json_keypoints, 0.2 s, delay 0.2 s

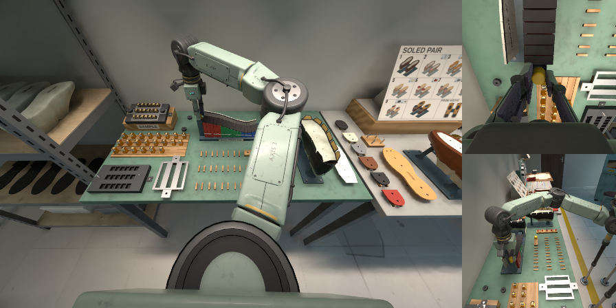R 798 155 137, 2 1 -100, -100 -3 -2, 21. Base. Head 1 50. Camera 229 1 544, 64 1 -77, 2 -100 0
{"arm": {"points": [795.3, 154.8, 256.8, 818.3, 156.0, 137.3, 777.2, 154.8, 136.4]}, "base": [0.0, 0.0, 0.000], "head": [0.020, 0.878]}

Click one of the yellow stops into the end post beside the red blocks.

{"arm": {"points": [797.4, 154.9, 248.2, 813.6, 155.7, 128.2, 781.8, 154.8, 128.2]}}
